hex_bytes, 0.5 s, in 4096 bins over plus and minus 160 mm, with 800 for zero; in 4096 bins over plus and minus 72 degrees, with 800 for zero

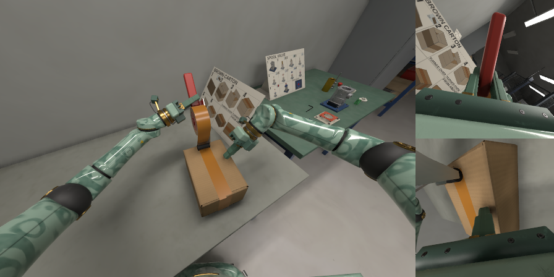R 77 442 337, -61 76 -22, 71 65 27, 0. L -48 284 494, 80 -25 54, 23 -71 -67, 22. Base. Head -3 46. Camera 570, 0 72 70, 100 0 0

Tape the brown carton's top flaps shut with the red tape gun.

800800800800800800FFF91562F8608217FA785FFF800800800800800
